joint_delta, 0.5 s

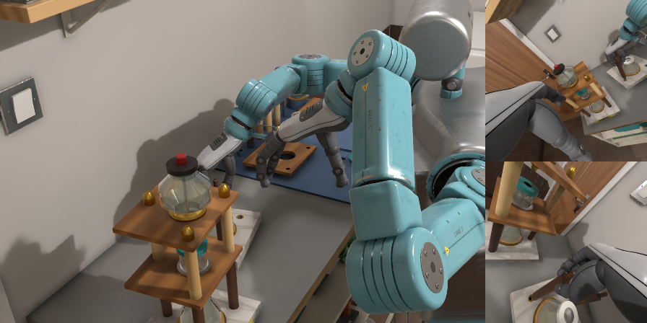R joints 97 22 -80 99 61 -73 49, 551 -1 186, 1 1 -100, 87 49 1, 12, tips 15 33 124, 25 60 126, 6 60 125. L joints 123 64 -48 130 104 -116 68, 341 269 401, 0 0 -100, -100 0 0, 96, tips 15 12 123, 21 -106 124, 4 -106 125. Torso joints 249. Base. Camera 280 1045 878, 17 -85 -50, -98 -17 -6

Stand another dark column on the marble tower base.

R479515496516477519509489t503522491i497486495m499490495
